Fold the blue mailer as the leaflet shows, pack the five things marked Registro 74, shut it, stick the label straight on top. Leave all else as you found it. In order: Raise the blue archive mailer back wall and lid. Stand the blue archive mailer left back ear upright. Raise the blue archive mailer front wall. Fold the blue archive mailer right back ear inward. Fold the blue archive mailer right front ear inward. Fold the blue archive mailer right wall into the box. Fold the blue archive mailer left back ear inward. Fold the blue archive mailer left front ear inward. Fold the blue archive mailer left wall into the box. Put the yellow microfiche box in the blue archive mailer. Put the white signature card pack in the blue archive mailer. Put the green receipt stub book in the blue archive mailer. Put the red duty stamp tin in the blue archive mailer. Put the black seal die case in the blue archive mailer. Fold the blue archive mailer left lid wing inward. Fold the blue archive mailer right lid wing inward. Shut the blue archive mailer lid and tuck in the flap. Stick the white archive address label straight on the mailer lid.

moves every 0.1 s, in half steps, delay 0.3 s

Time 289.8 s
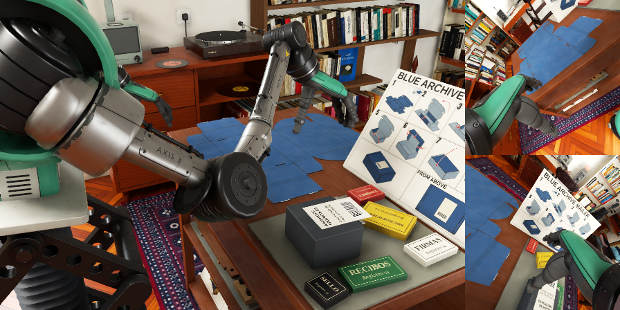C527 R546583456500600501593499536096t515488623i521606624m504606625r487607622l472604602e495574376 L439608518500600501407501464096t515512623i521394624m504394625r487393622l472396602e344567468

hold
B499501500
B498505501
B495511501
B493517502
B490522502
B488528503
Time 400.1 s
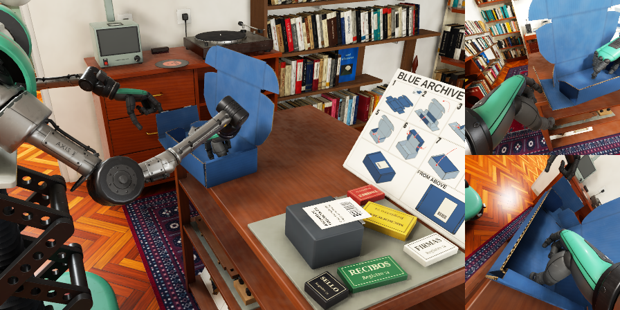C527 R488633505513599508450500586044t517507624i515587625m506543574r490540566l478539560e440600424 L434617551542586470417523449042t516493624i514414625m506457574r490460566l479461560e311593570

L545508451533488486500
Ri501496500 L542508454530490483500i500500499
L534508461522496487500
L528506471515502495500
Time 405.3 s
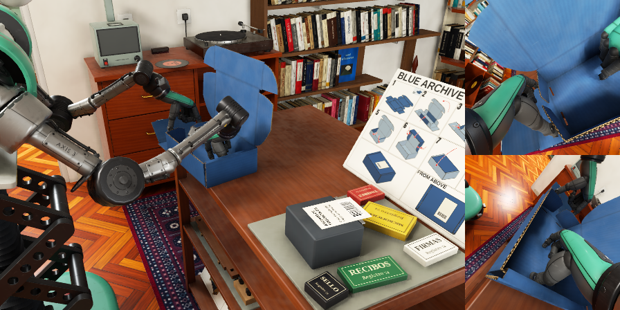C527 R488633505513599508450500586043t517507624i515587625m506543574r490540566l478539560e440600424 L463624545507599487415500447070t515512623i515397625m506457574r490460566l479461560e361612552

Ri501493500 L522502464t505502500i502496499
L507502492t505502500i502497499
L480500537492500497500t504502499
Rt503506500 L455494576485500492500t503502499i501498499e435506544
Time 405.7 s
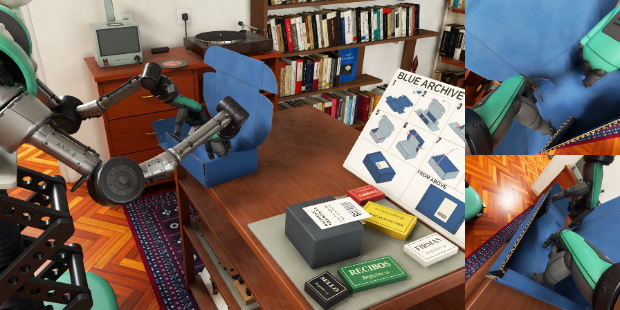C527 R488633505513599508450500586043t517507624i515586625m506543574r490540566l478539560e440600424 L469624536504600494415500447069t513510623i515395624m506457574r490460566l479461560e370611547

Ri501493501 L441484596481500489500
L437474594481500489500t499500500i499500500
L436474579481502485500t499498501i499500500
L435480566480502478500t498495502i499502501
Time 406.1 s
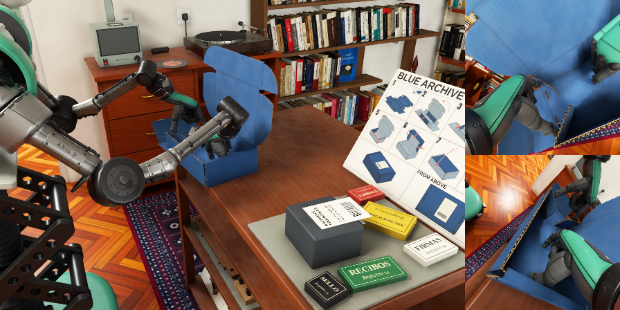C527 R488633505513599508450500586043t517507624i515586625m506543574r490540566l478539560e440600424 L463623544508599488415500447071t518512623i516395624m506457574r490460566l479461560e365612550

L432490556479502475500
L430498553477502471500t499494501
L429504551479502470500t499498501i499502501
L428506549480502470500t500497501i500504501m500500498r500500498l500500499
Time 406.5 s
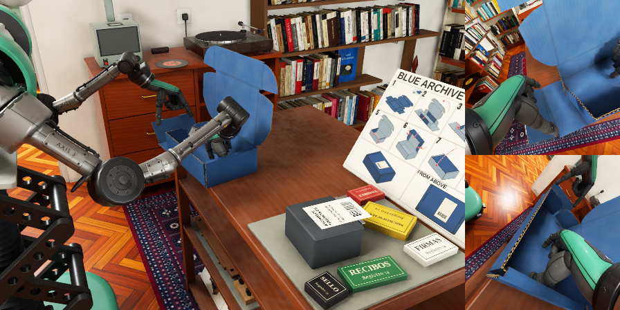C527 R488633505512599508450499586042t517508624i515587626m506543574r490540566l478539560e440600424 L450618559520595474415504448068t516510624i515397625m506457574r490460566l479461560e347612557

L437516540479502472500t500499500i500503501m500499500r500500499l500501500
L444526528480504474500t500496500i500502500m500500501r499500500l500501500
L452540515482504478500t500498499m500500501r500500501l500500501
Ri502494500 L457546508481504480500t500495499i500503499
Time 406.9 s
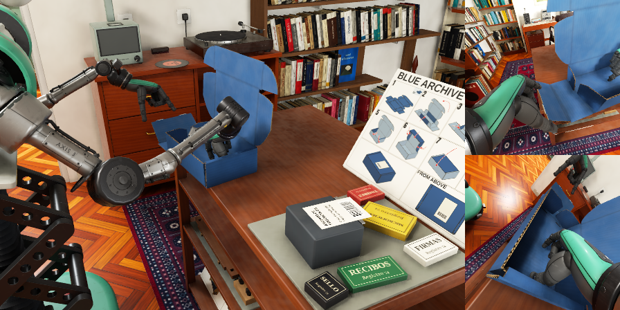C527 R488633505512599508450499586042t517507624i515586626m506543574r490540566l478539560e440600424 L436617568538584461416515449061t515506625i515403626m506456573r490460565l479461559e323611553

Rt503506501 L462550504481506480500
L464552500481506480500t499495500i500505500
Ri501494500 L476560487479506481500t499494500i500504500
L488566477478506482500t500494500i500505500
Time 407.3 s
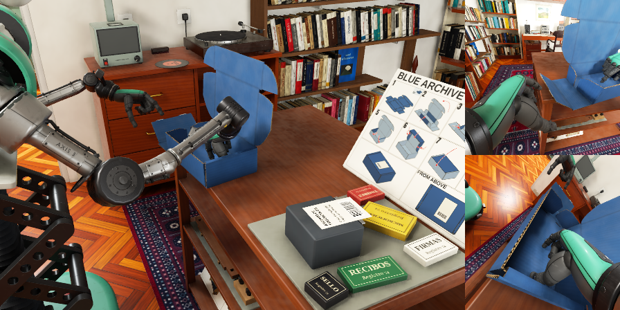C527 R488633505512599508450499586042t517507624i515587626m506543574r490540566l478539560e440600424 L426624571549571450417522449055t516501624i515405626m506456574r490460566l478461560e310610544

L498546479485504487500i500504500
L502520490t500499500i500501500
Rt502505500 Lt500496500i500503500m500500499r500500499l501500498
Lt500499500i500502500m500501500r499500500l500500499
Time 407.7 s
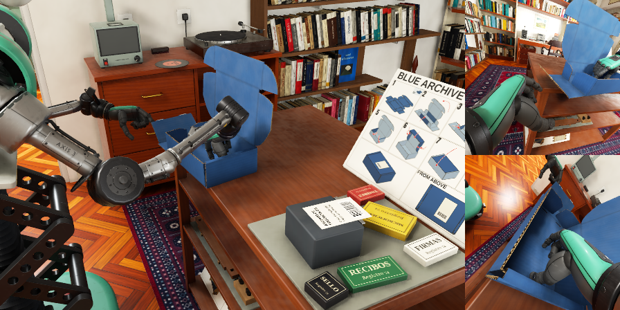C527 R488633505513599508450500587042t517507625i515586625m506543574r490540566l478539560e440600424 L421636567556556439418526449046t515494624i515410626m506456574r490460566l478461560e309612535

Lt500497500m500500499r500500499
L511508490498502501500t500501500m500500501r500500501
Ri501495500 L522522469496502500500
L532530453495502498500
L536532446496502497500
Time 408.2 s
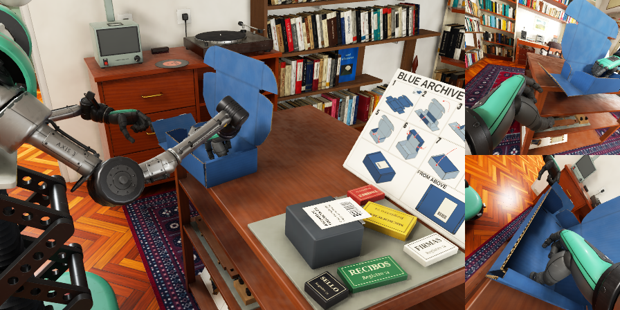C527 R488633505513599508450500587042t517507624i515586625m506543574r490540566l478539560e440600424 L421637567556555438418526449042t515492624i515413626m506457574r490460566l478461559e309612533

L536526446496502497500
L534522447e506504490
L532514453e500500500
L528508457498500501500
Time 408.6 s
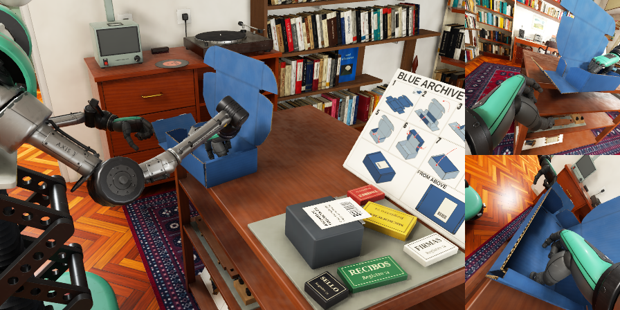C527 R488633505513599508450500587042t517507624i515587625m506543574r490540566l478539560e440600424 L426641559556552436418526449042t515493624i515413626m506457575r490460566l478461559e313614530

Ri501495501 L522488469502498504500
L513466482511496508500
L507448492520494513500
Rt502504500 L507444492526494516500
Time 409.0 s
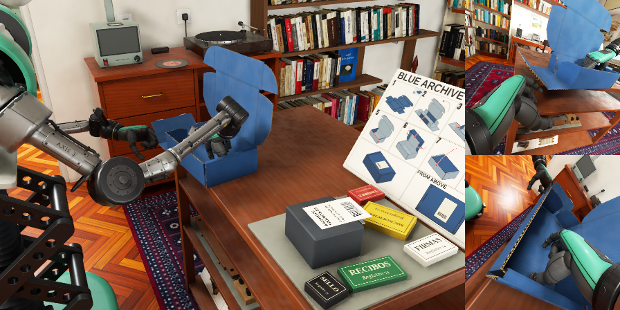C527 R488633505513599508450500587043t517507624i515587625m506543574r490540566l478539560e440600424 L432644549556551435418526449043t515493624i515413626m506457575r490460566l478461559e314615528

L513442491529492519500
L517442489530492521500
L522442487529492519500
Rt503504500 L528446484529492517500e540516500
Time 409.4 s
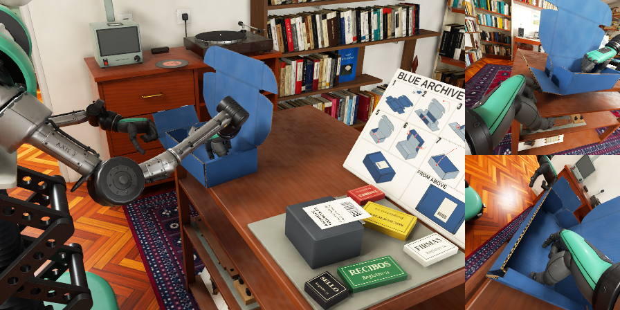C527 R488633505513599508450499586042t517507624i515586626m506543574r490540566l478539560e440600424 L434636546554562443417525449042t515493624i514413625m506457575r490460566l478461559e311613530

L532452479530492516500e544514516
L534458474531492513500i501498499e549514522
Ri501496500 L538464468532490511500e555516508
L540472464534488510500i501498500e560516499
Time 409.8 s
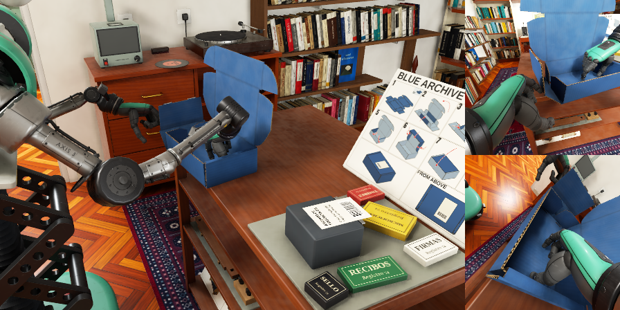C527 R488633505512599508450499586042t517507624i515587626m506543574r490540566l478539560e440600424 L437625544548579461417525449042t515493624i514415626m506457575r490460566l478461559e316616528

L540482464534488505500e552512497
L537494466533486499500e536506500
L534502470532484493500i501500500e525504501
L533506472531482491500e524504499
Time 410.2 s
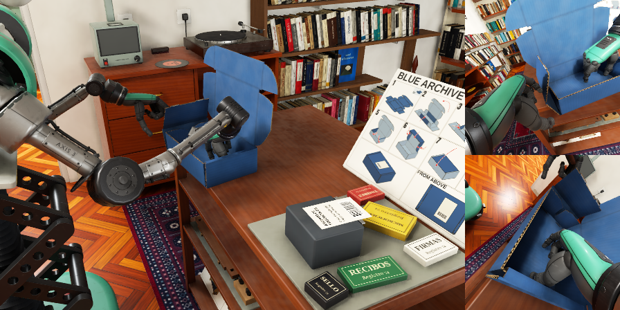C527 R488633505512599508450499586043t517507624i515586625m506543574r490540566l478539560e440600424 L444617539543589483419529449043t515493624i515413625m506457575r490460566l478461559e327619530

L527506478525486492500e520504499
Rt503504501 L516504488513494496500
L507502496i501501500
hold
